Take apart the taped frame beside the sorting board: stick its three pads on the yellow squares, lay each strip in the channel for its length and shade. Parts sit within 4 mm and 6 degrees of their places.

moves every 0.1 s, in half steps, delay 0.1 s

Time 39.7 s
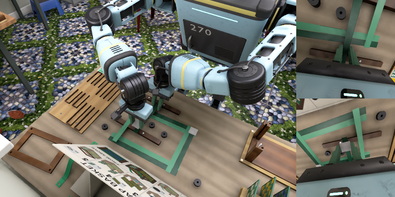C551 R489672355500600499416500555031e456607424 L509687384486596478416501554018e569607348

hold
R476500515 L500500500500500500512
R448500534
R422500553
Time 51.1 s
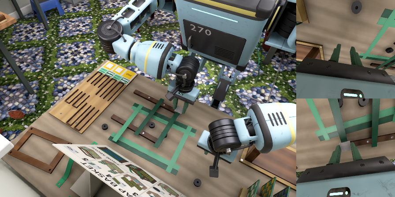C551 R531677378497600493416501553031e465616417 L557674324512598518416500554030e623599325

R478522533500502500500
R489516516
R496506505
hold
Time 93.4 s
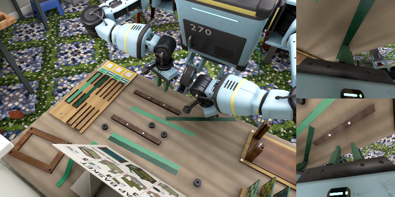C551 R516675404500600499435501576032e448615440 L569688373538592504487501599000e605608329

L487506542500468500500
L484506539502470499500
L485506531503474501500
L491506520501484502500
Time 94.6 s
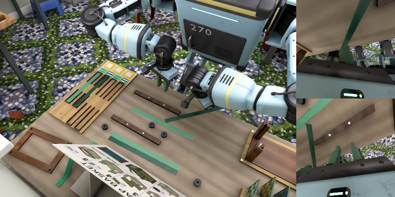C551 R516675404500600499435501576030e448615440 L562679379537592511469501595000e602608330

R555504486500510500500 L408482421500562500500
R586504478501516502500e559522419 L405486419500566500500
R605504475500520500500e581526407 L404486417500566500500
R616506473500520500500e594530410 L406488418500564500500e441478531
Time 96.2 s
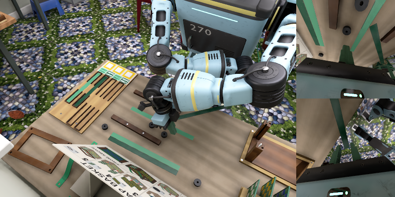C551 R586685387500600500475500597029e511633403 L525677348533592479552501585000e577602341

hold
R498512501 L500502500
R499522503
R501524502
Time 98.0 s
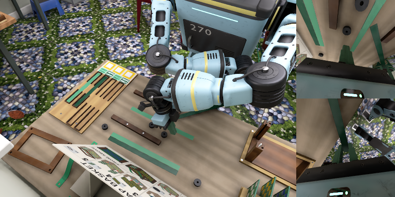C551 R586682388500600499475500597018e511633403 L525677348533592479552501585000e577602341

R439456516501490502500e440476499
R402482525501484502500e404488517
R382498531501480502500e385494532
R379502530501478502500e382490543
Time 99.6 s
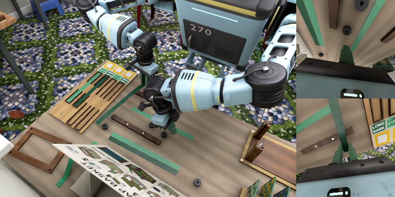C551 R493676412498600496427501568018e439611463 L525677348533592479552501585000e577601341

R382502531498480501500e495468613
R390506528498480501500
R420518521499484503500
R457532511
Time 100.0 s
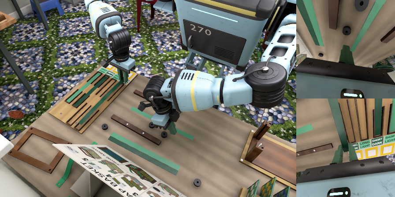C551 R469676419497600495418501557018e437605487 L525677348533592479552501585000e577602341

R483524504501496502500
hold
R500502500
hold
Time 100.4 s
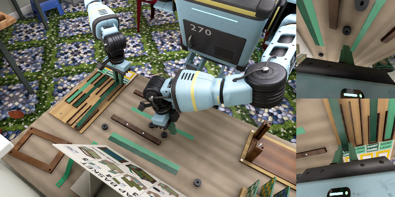C551 R465680419497600495416500554018e438605490 L525677348533592479552501585000e577602341

L499500503
R500506500502502499500 L496500519
R500514500505502497500 L491502541
R500518500507500496500 L486510559
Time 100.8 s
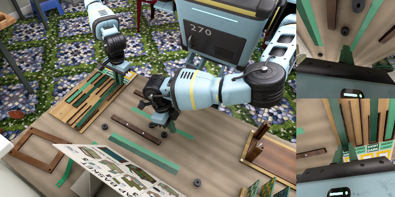C551 R465681419497600496417500555018e438605490 L525677350533592479552501585000e576602341

R499516498505500497500 L484516563
R497514495 L489526545
R496510493 L496530519
L500522504
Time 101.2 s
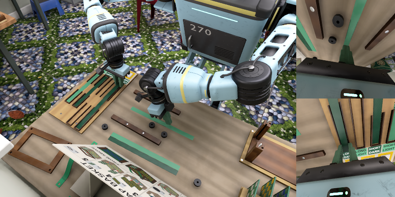C551 R465685419499600499416500555018e438607487 L522682361533592479552501585000e571605346

R498502497500500500510
R499502498500500500509
R502502499
hold
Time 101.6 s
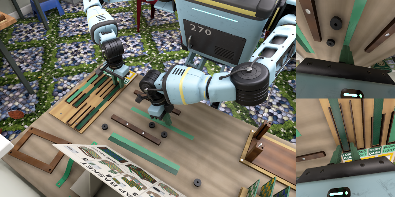C551 R464685418499600499416500555027e438607487 L522683362533592479552501585000e571607347

hold
hold
R503478501 L500510500
R511458498500502500505 L500518500
R543456489500506500500 L501522502
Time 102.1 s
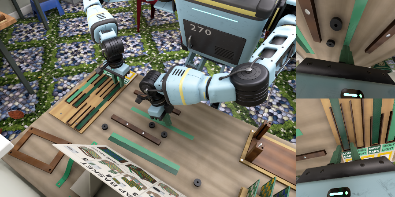C551 R465682418499600499417500555028e438607487 L522685361533592479552501585000e571607347

R580466479500510500500e496498446 L501520502
R601474475500512500500e498506423 L500512500
R607480474500514500500e502510408 L502504499
R608484475500514500500 L520504501500492500500e510496489
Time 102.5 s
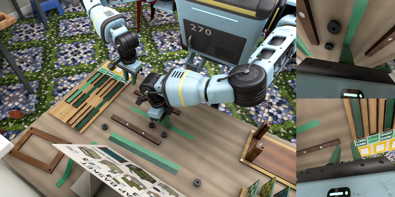C551 R482675414499600499421500561032e437606477 L522688362533592479552501585000e570609348

R607482474500514500500 L540504503500484500500e522494479
R607484474501512497500 L553504504500480500500
R599490476501512497500 L555504505500480500500
R567508485 L555506505500480500500
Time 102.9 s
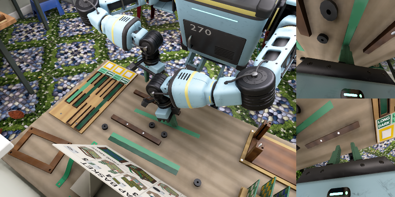C551 R505672408500600499427500569032e441610454 L530688363535592483542501591000e574608344

R535524492500504500500 L554506506501480497500
R512522497 L555506505501480497500
R503508498 L555506505502480499500
L556506506500480500500
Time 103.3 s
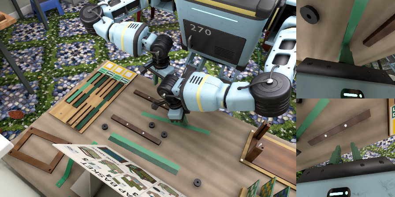C551 R512675407500600499430500571032e446615444 L541688364537592488529501596000e583609338

L556506509499480498500
L554506510501478497500
L554506513502474499500e541502483
L549506516502472499500e538500485
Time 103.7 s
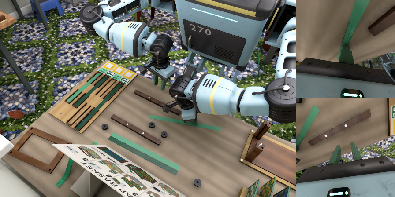C551 R512675407500600499429500571032e446615444 L552688366538592494513501599000e591609334

L542506521502470499500
L535506525501470497500
L526506526500470500500
R500500500 L518506529500470500500
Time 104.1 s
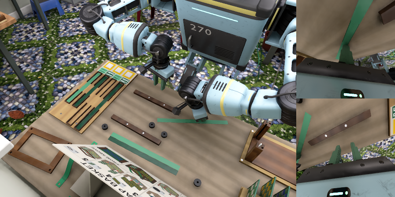C551 R512675407500600499429500571032e446615444 L560688370539592502491501600000e599610331

L514506529502468499500
L508506531502468499500
L502506529500470500500
L497506533500470500500
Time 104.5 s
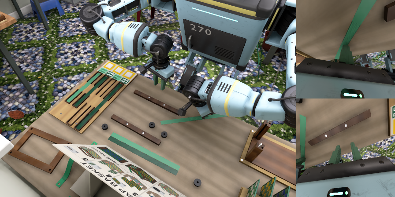C551 R512675407500600499429500571032e446615444 L562688376537592511469501595000e602612330

L496506534502470499500
L495506532503472501500
L494506528501476502500e501508502
L495506518500484500500
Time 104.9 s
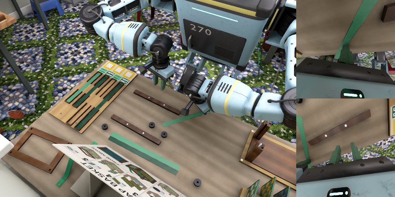C551 R512675407500600499429500571032e446615444 L562688383534592519449501586000e603615331

hold
hold
hold
L499480498
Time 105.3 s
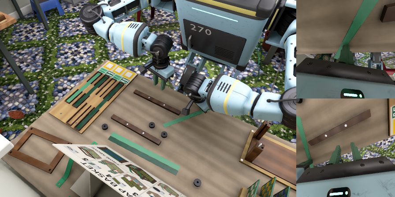C551 R512675407500600499429500571032e446614444 L561688384533592520445502584000e603615331

L494456494499504503500
L465450472499516510500
R504500500500502500497 L436464449499530520500
R524502494500506500500 L415482431499540527500e483470499
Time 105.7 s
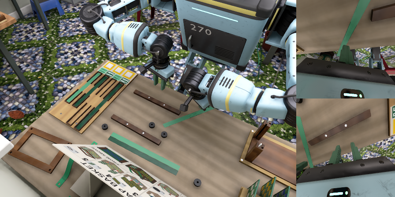C551 R513675407500600499430500571032e445614444 L557680380530594517452499588000e603611330

R553504487500508500500 L408494421501546531500
R584504479500512500500 L405500419499548532500
R604504476500516500500e573528407 L406500420499548532500
R612506475500518500500e587528406 L404500422500548533500
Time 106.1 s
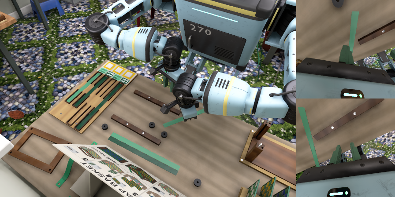C551 R526676403500600499435500576029e452618434 L537678364513599510485492599000e599607330

R614506474500520500500e594528413 L404500422498548534500
R616506473499520498500 L404502422498548534500
R616504473499518498500 L403502420498546534500
R616504473500518500500 L407504422499544532500e469516515
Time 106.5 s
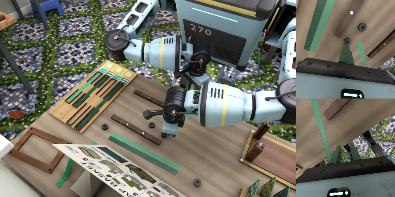C551 R551677398500600500447500585029e473625415 L517678346493599508522493597000e596608332

R616506473500518500500 L413508428498542530500e463518519
R611510476499518498500 L439522449498530523500e470524520
R600518478497516499500 L469536475499516513500
R564532485497510499500 L487528491
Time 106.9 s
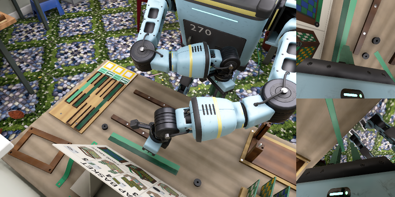C551 R575679392500600500459500591029e497629404 L501681333478597512548500588000e588612336

R529540493 L496512498
R505528497
hold
R497502499500500500500
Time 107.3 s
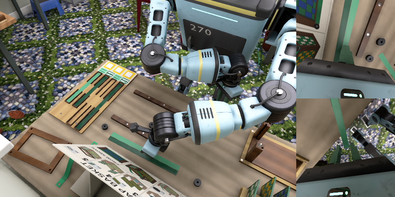C551 R581685391500600499462501592029e506633404 L500684333477597512549501587000e587615337

hold
R500502500
R500510500
R500520500e498502501
R498524501
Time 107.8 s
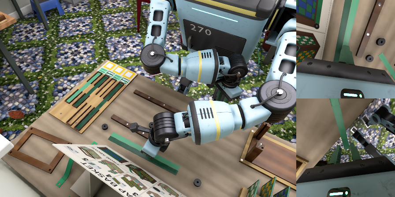C551 R581686391500600499462501592029e506633404 L500684333477597512549501587000e587615337

R500520500
R500512500
hold
hold
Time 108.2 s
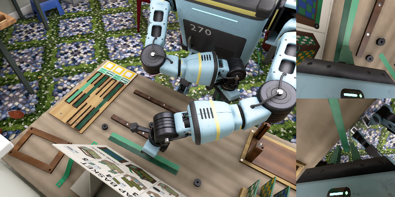C551 R581690391500600499462501592029e506634405 L500684333477597512548501587000e587615337

R501500502500500500485
hold
R500500500
hold
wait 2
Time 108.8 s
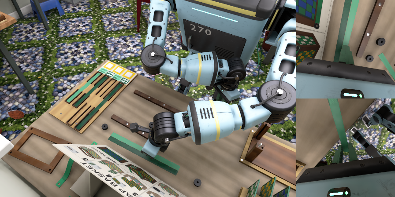C551 R581690391500600499462501592018e506634405 L500684333477597512548501587000e587615337

R500474500499500503500 L498510501
R496448500497500507500 L498520501
R480434506497498509500 L498522501
R455438512497494509500e469464489 L498518501
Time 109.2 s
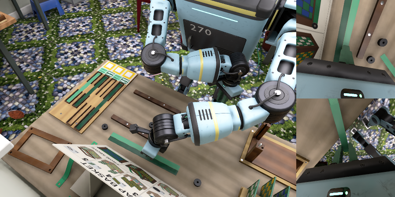C551 R580683391497600498461501592018e506632403 L500687333477597512548501587000e587616338

R420462521499490506500e428472506 L498512501
R393488529501486502500e396484527 L503506501
R379500533502484499500e380488542 L522506498500496500500
R377500534502482499500e380484554 L542506492500492500500
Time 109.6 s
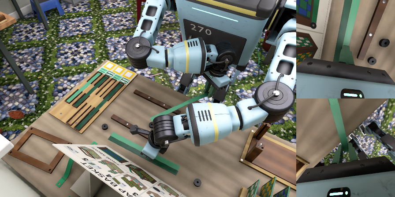C551 R562676396494600496454501589018e492626405 L500688333476596511548501588000e587617338

R380500535501482502500e383480566 L556506487502488499500
R379502533501484502500e386476578 L559506488501486497500
R379502533503484501500e389472591 L557506489499486498500
R379502533502484499500e398468604 L558506491500488500500
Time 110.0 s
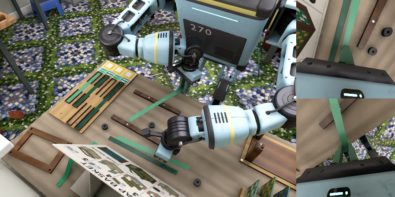C551 R536676403495600496443501582018e466622419 L511688331475596509540502592000e597616333

R379500533500484500500e406462616 L560506490502486499500
R381500534501484502500e416458624 L558506491502484499500
R381500534503484501500 L558506494501484497500
R380500532502484499500 L558508498501482497500
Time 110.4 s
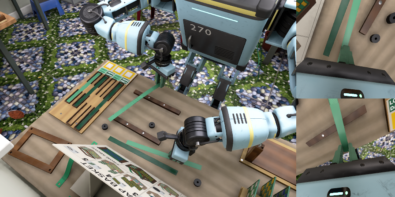C551 R510676411496600495433500574018e446614444 L523688329474596507530502595000e610615329

R380502532500484500500 L559506503502480499500
R380500532500484500500 L559508507502476499500
R380500532500484500500 L555506512502474499500e550492496
R379500533500482500500 L551508520502470499500
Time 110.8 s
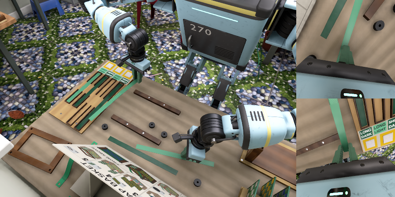C551 R484676418497600495425501566018e437607474 L535688330473596503514501599000e622614327

R380502532501482502500 L546508527499468498500
R386506531501484502500 L541508533501468497500
R419520522501490502500 L533508536502468499500
R454532513500494500500 L529506538502468499500
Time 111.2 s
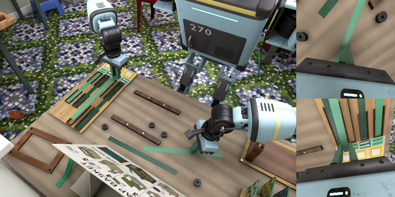C551 R459677425497600495418500557018e439602497 L544688335473596496492502600000e631614327

R482524505 L527508542502468499500
R496508500 L525508543502466499500
L525508546502466499500
L525508546502468499500e500514504
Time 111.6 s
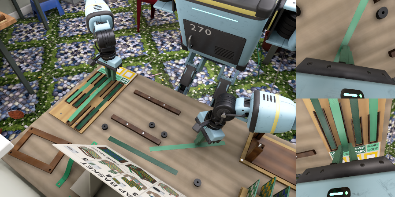C551 R456681426497600495417500555018e440602500 L549688344474596490468501595000e634616328

L522508545502468499500
L522508545502468499500
L524506549502468499500
L526506548502468499500
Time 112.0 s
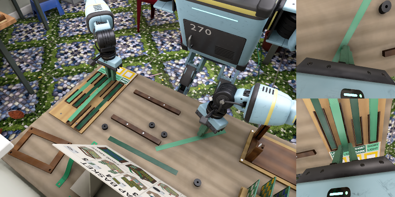C551 R456681426497600495417500555018e440602500 L554688353477596484446501584000e634620329

L523506547500468500500
L523506547500468500500
L524506549502468499500e482528509
L525506546502468499500e480528510
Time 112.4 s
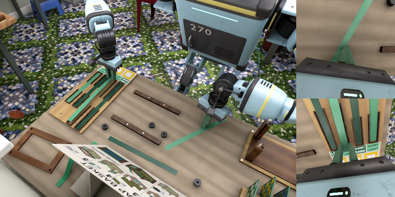C551 R456681426497600495417500555018e440602500 L559688362481596479428501569000e633625331

L523506542502468499500e482530512
L521506539502472499500
L514506525502484499500
hold
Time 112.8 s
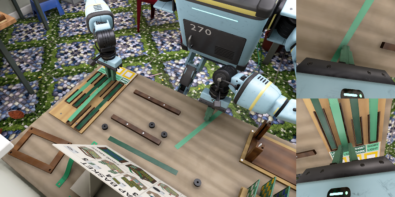C551 R456681426497600495417500555018e440602500 L563688371485596476415500553000e629631333

hold
R499508498502500499500 L509506513502496499500
R499514498506500498500e495498484 L518506524502494499500
R499516498506500498500 L522506531502492499500
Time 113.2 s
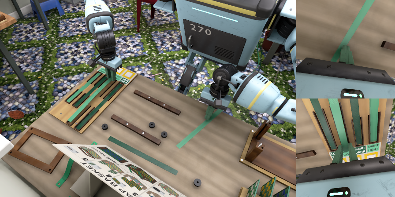C551 R456682426498600496417500555018e440602499 L564688372486596476414500550000e629632334

R500514496505500497500 L520506527502492499500
R500514496 L512506518
R496510493
hold
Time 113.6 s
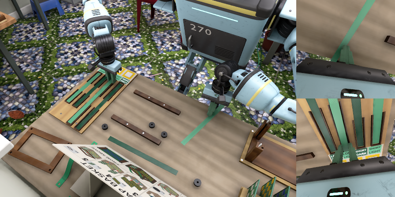C551 R455685425500600500417500555018e439603496 L567688377487596475412500547000e628636336

R499502498500500500510
R500502500500500500509
hold
hold
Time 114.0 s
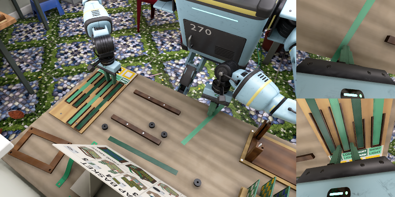C551 R455685425500600499417500555027e439603495 L567688377487596475412500547000e628636336

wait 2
R504476500 L500482500
R517456496500502500503 L495458496500504500500
R555462486500504500500 L469450477498520501500e481458479
R594486475500504500500 L442460459500536500500e480444473
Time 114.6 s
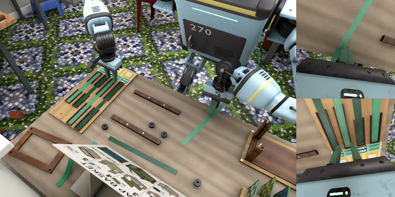C551 R458679424499600499417500556030e439602496 L566683376486596476413500549000e628634335

R613496468500506500500e489514417 L420478442500550500500e485444476
R617500467500506500500e494516402 L408492435500560500500
R617500467500506500500e502524392 L402498433500564500500
R618500469502506499500e511528384 L402500433500564500500
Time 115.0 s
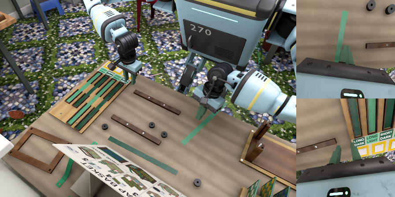C551 R482678417499600499419500559030e437605480 L549678364479596482438501579000e624623330

R618500469502508499500e522530376 L402498433500564500500
R617500467500508500500e535532373 L404500433500562500500
R619500466499506498500e547534374 L404500433500562500500
R617500467499506498500e559534378 L404500433500562500500
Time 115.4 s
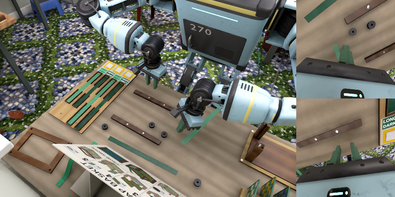C551 R507678410499600500423499563030e441611453 L528678349474596493480501598000e616615328

R614500469500506500500e571534385 L406500435501562502500
R612500471500506500500e579532394 L410502439501560502500
R605500470499506498500e580526410 L418502443500554500500
R595500474499506498500e578522426 L427506450500548500500
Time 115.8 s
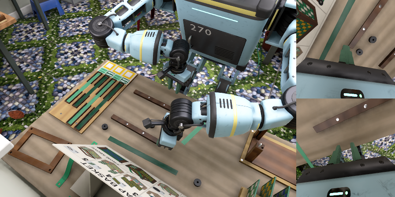C551 R532678403499600500426500567030e457618428 L509678335474596506525501597000e601613331

R595500474499504498500e583520432 L439512461498540501500
R605500470499504498500e595518434 L463530476498526501500
R614500467500506500500e607518438 L482536490498512501500
R619500466500506500500e614514445 L495524496
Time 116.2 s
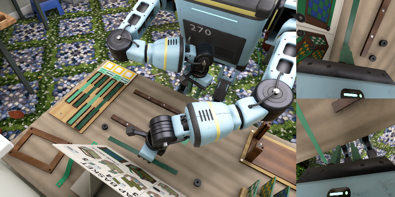C551 R554678397500600500428500570030e475623412 L498682328476596512548501588000e585615338

R619502466499506498500e614510455
R614506469499506498500e610510464 L500502500499500498500
R595516474497506499500e593512478
R556532483e556516495
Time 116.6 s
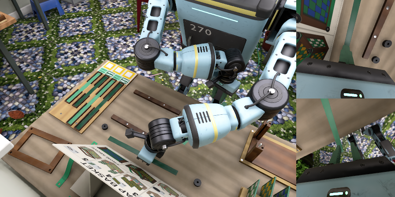C551 R578679390500600500432500573030e500625402 L497684327477597512548501587000e583616340

R522538493e522516505
R503524498
hold
hold
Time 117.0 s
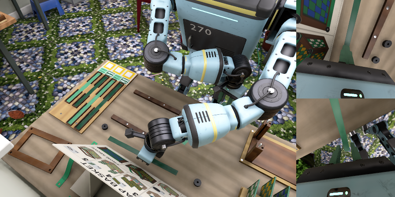C551 R583685389500600499432500574030e508628402 L497684327477597511548501587000e583616340

hold
R500512500
R500522500
R498524501
R500518500
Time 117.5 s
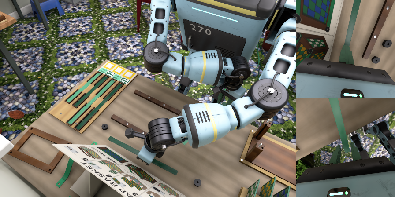C551 R583687389500600499432501574030e508629402 L497684327477597511548501588000e583616340

R500510500
hold
hold
R500500500502500499484
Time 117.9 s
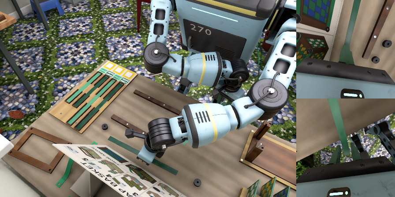C551 R583690389500600499432501574030e508630403 L497684327477597511548501588000e583616340

hold
R500500500500500500500
hold
hold
